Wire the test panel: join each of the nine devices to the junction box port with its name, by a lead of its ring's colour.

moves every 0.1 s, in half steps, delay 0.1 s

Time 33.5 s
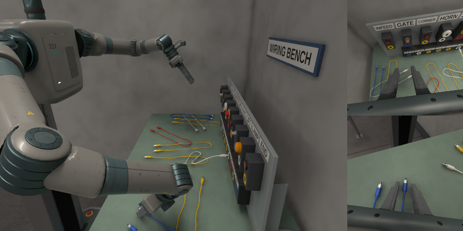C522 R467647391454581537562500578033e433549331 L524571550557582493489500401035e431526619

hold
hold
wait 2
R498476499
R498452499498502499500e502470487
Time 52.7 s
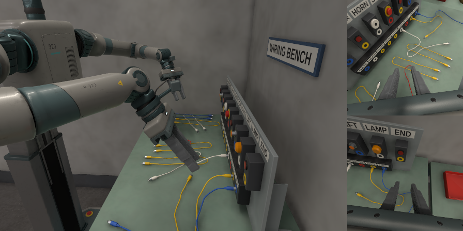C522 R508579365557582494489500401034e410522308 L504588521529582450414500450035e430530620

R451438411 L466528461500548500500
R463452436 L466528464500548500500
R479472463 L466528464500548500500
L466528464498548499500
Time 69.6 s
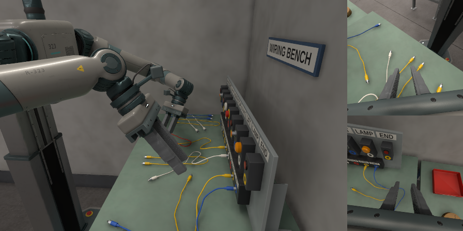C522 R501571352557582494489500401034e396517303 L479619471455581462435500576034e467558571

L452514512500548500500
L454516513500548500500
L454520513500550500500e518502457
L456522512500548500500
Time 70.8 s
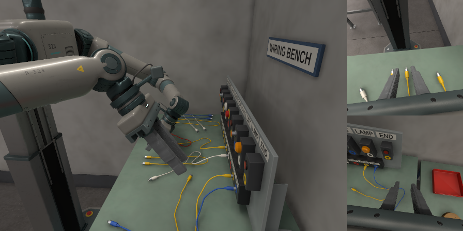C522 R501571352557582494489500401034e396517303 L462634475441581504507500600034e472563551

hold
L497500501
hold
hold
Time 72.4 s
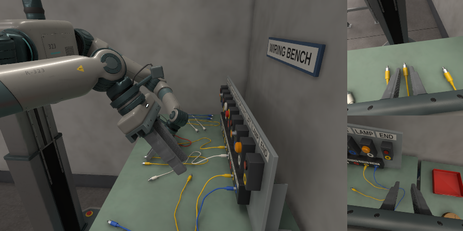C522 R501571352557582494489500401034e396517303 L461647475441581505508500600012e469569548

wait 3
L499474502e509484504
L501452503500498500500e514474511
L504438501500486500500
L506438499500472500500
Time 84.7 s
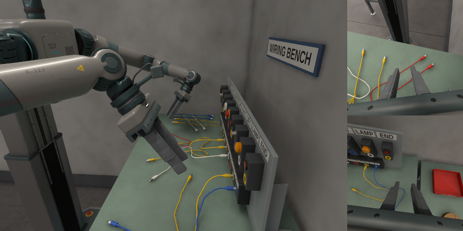C522 R501571352557582494489500401034e396517303 L485618538443581485475501597034e454547596

L466508542500548500500e511486498
L466510542502548501500e513480499
L468510541500548500500e509482501
L469514540500548500500e507484500
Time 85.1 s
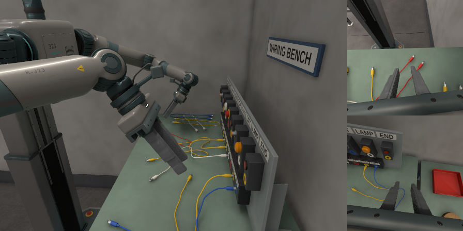C522 R501571352557582494489500401034e396517303 L479620545441581502504500600034e455544597

L469516540500548500500e506482502
L472518539500548500500e507484500
L472520539500548500500
L473522537500548500500
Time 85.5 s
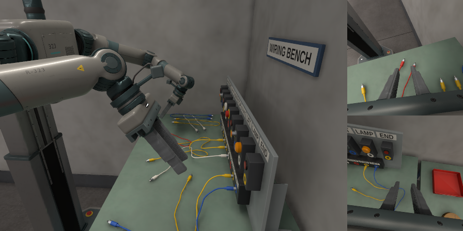C522 R501571352557582494489500401034e396517303 L475623552444581519532500595034e455542597

L477524535500548500500e503494499
L479530532500548500500e508492495
L483532530500548500500e509494494
L485538523500540500500
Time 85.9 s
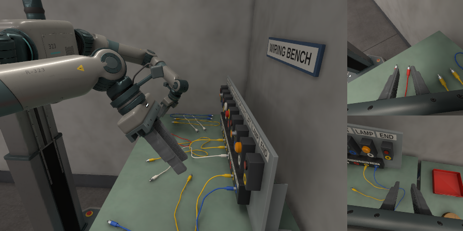C522 R501570352557582494489500401034e396517303 L471628558452581534558500581034e456541598

L489542517500528500500
L492538512500516500500
hold
hold
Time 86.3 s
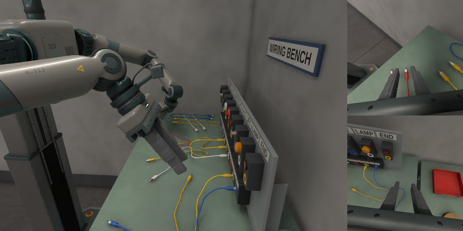C522 R501571352557582494489500401034e396517303 L469635561458581542571500571034e455543597

L497502501
hold
hold
L498520499500502500500
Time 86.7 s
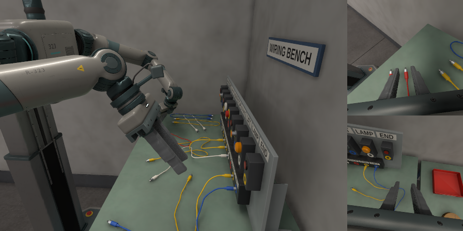C522 R501571352557582494489500401034e396517303 L469635561458581542571500570034e455543597

L498540499500504500500
L498550499
L500546500501504498500
L500538500
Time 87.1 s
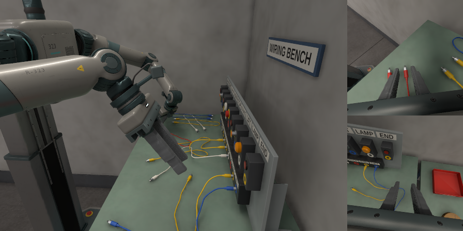C522 R502571352557582494489500401034e396517303 L469643561459581543572500569034e456547594

L500528500
L498516499
hold
hold
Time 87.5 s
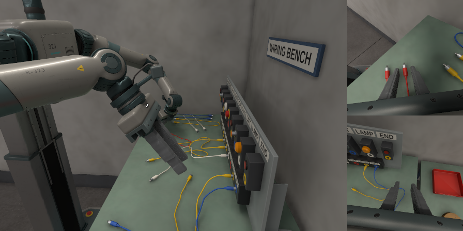C522 R501571352557582494489500401034e396517303 L469647560460581543573500568034e456549593

L499500502498500499466
hold
hold
L499498502500500500500
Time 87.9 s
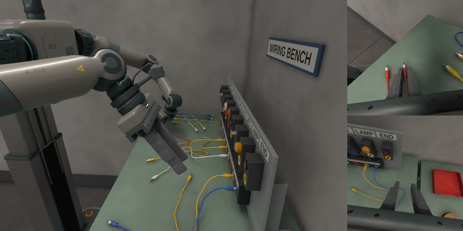C522 R501571352557582494489500401034e396517303 L470647560460581543573500568013e456549593

hold
hold
L497498501
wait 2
L498476499
L499454497500498500500
L502434489500486500500
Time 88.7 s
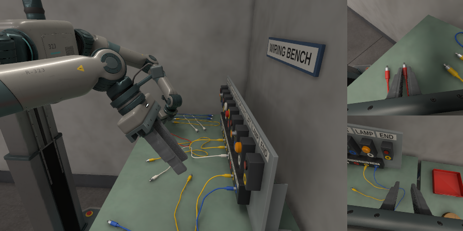C522 R501571352557582494489500401034e396517303 L469645560460581543573500568013e456548594

L501430484500474500500
L502432475500462500500
L502438471499456502500
L505442463499452502500
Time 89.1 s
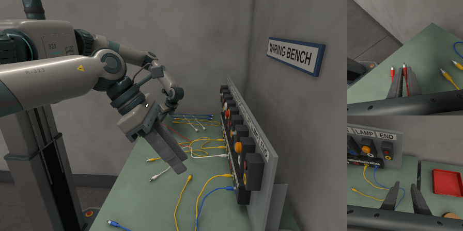C522 R501571352557582494489500401034e396517303 L470633557454581536561500579013e456543596

L507446457499452502500e511480498
L509450453502452501500
L512454448502452501500
L514458445500452500500
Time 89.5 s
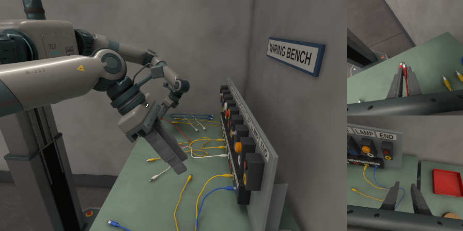C522 R501571352557582494489500401034e396517303 L472624550445581521536500593013e457540596

L514462442500452500500
L515466440500452500500
L519470438500452500500
L520472437498452499500
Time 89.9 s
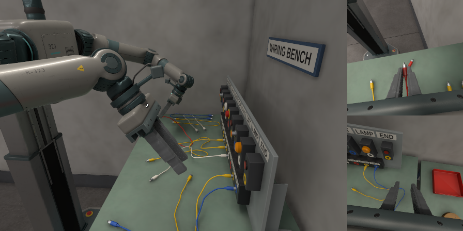C522 R501571352557582494489500401034e396517303 L475618540441581505508499600013e458539596

L521474435498452499500
L521478435498452499500
L522480433500452500500
L524484434500452500500e507498493
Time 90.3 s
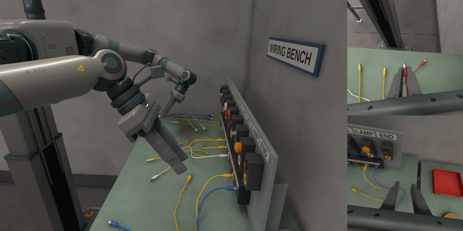C522 R501571352557582494489500401034e396517303 L479614528443581488480500598013e459540595

L526486434500452500500
L526488434498450499500
L526488434498450499500
L525490435498452499500
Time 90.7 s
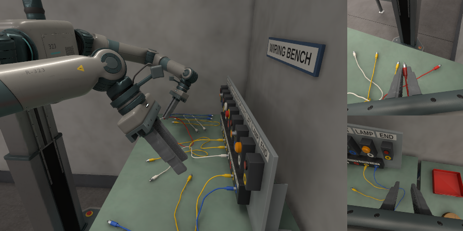C522 R502571352557582494489500401034e396517303 L483612517448581473452500588013e459540595

L528490435500452500500
L528494435500452500500
L529494433500452500500
L530496436498452499500
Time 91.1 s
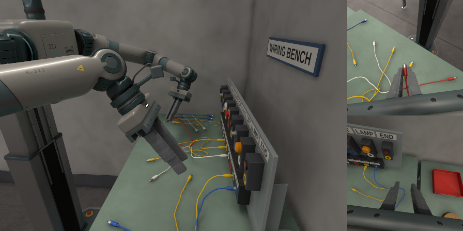C522 R501571352557582494489500401034e396517303 L488611505458581459429499571013e459541594

L530496436498452499500e503504495
L531498437498452499500e504504493
L531500437498452499500e507504490
L533500438498452499500
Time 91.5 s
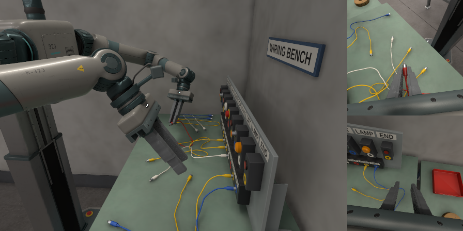C522 R501571352557582494489500401034e396517303 L494611494472581449412500548013e459542593

L532502440498452499500
L532502440500452500500
L532502440500452500500
L534504441500452500500
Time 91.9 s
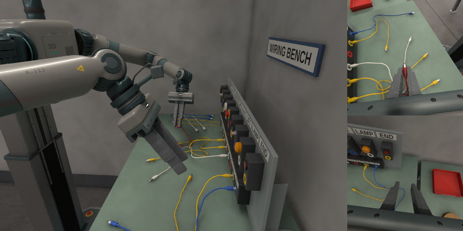C522 R501571352557582494489500401034e396517303 L500611483487581443402500521013e461543591

L534504441498452499500
L534506444498450499500
L534506444498450499500
L534506444500452500500
